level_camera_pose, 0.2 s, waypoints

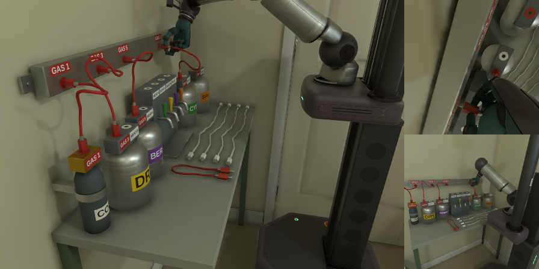R -142 175 1165, -55 39 -74, 10 91 40, 2, tips 17 34 106, 18 58 107, 7 45 63, -10 43 56, -22 41 51. Base. Camera 508, 0 41 91, 100 0 0
R465544541445539426510591540002t500500500i500500500m500500500r500500500l500500500 B500500500

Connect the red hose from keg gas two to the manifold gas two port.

R463543541445539426510591541000t505526481i506475481
